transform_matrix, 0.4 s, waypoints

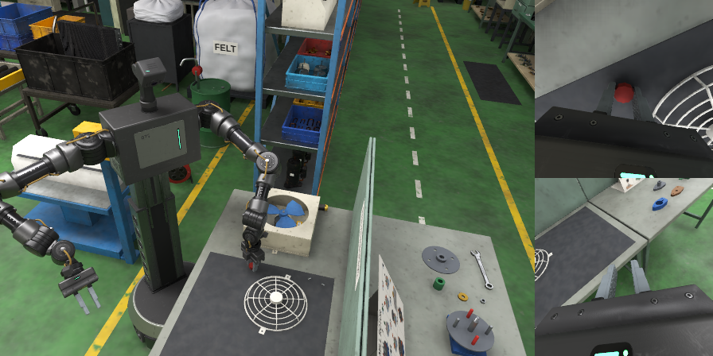R 536 -468 238, 82 7 -57, 9 -100 0, 26. L 538 178 9, 0 0 -100, 100 4 0, 29. Base. Camera 1466 -517 1363, -62 51 -60, 61 79 4
right matrix: 0.569 0.085 0.818 0.536 0.050 -0.996 0.069 -0.468 0.821 0.001 -0.571 0.238; gripper: 0.026
left matrix: -0.038 0.999 -0.003 0.538 0.999 0.038 -0.003 0.178 -0.003 -0.003 -1.000 0.009; gripper: 0.029
base: 0.000 0.000 0.000

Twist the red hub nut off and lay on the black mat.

right matrix: 0.569 0.085 0.818 0.536 0.050 -0.996 0.070 -0.469 0.821 0.001 -0.572 0.238
left matrix: -0.031 1.000 -0.003 0.538 1.000 0.031 -0.001 0.178 -0.001 -0.003 -1.000 0.008; gripper: 0.052
